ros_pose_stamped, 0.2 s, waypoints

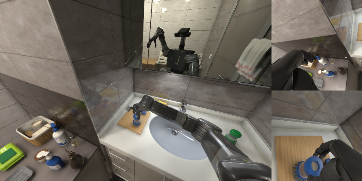R 537 -190 98, 0 0 -100, 100 4 0, 44, tips 15 16 124, 24 76 125, 5 75 125, -10 41 57, -22 41 51. L 274 246 479, 0 0 -100, -100 0 0, 96, tips 15 12 123, 21 -106 124, 4 -106 125, -13 -107 122, -28 -104 102. Base. Head -18 31. Camera 79 -28 615, 81 -27 -52, -32 -95 0
right_pose: {position: {x: 0.5367, y: -0.1899, z: 0.0984}, orientation: {x: -0.693, y: -0.720, z: -0.001, w: 0.002}}
right_gripper: {position: 0.0444}
right_thumb: {thumb_x: 0.0148, thumb_y: 0.0161, thumb_z: 0.1243}
right_index: {index_x: 0.0240, index_y: 0.0758, index_z: 0.1251}
right_middle: {middle_x: 0.0053, middle_y: 0.0753, middle_z: 0.1248}
right_ring: {ring_x: -0.0097, ring_y: 0.0414, ring_z: 0.0566}
right_little: {little_x: -0.0217, little_y: 0.0411, little_z: 0.0515}
left_pose: {position: {x: 0.2744, y: 0.2461, z: 0.4793}, orientation: {x: 0.708, y: -0.706, z: 0.001, w: 0.001}}
left_gripper: {position: 0.0960}
left_thumb: {thumb_x: 0.0150, thumb_y: 0.0120, thumb_z: 0.1231}
left_index: {index_x: 0.0211, index_y: -0.1057, index_z: 0.1242}
left_middle: {middle_x: 0.0040, middle_y: -0.1062, middle_z: 0.1253}
left_ring: {ring_x: -0.0126, ring_y: -0.1069, ring_z: 0.1215}
left_little: {little_x: -0.0282, little_y: -0.1044, little_z: 0.1022}
base: {forward: 0.0000, left: 0.0000, turn_left: 0.000}
head: {pan: -0.321, tilt: 0.538}

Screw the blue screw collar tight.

right_pose: {position: {x: 0.5359, y: -0.1895, z: 0.0938}, orientation: {x: -0.845, y: -0.535, z: 0.002, w: 0.000}}
right_gripper: {position: 0.0294}
right_thumb: {thumb_x: 0.0180, thumb_y: 0.0466, thumb_z: 0.1164}
right_index: {index_x: 0.0220, index_y: 0.0593, index_z: 0.1215}
right_middle: {middle_x: 0.0053, middle_y: 0.0599, middle_z: 0.1200}
right_ring: {ring_x: -0.0102, ring_y: 0.0427, ring_z: 0.0555}
right_little: {little_x: -0.0215, little_y: 0.0414, little_z: 0.0506}
left_pose: {position: {x: 0.2747, y: 0.2459, z: 0.4792}, orientation: {x: 0.708, y: -0.706, z: 0.001, w: 0.001}}
base: {forward: 0.0000, left: -0.0001, turn_left: 0.000}
head: {pan: -0.318, tilt: 0.537}
